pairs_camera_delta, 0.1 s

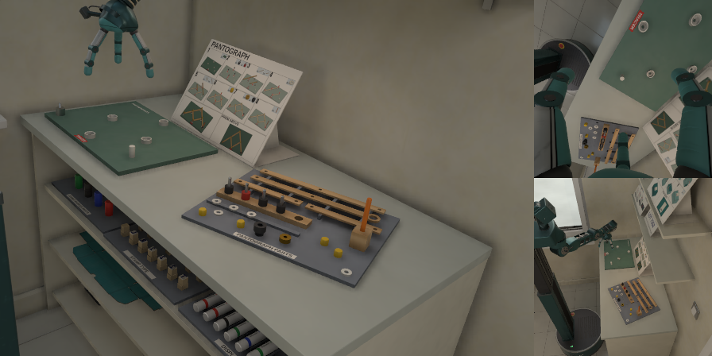R -375 -282 1319, -12 90 43, 69 -24 68, 148, tips 0 -84 153, 73 42 153, -73 42 153. Base. Camera 1393, 12 -90 -43

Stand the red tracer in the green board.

noop
